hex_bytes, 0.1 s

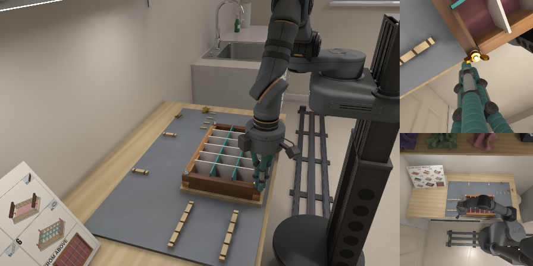R 155 567 665, 1 100 1, 11 -1 99, 2. Base. Camera 671, -2 50 86, 100 3 0

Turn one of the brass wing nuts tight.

85E84E80281080A725FFF800800800
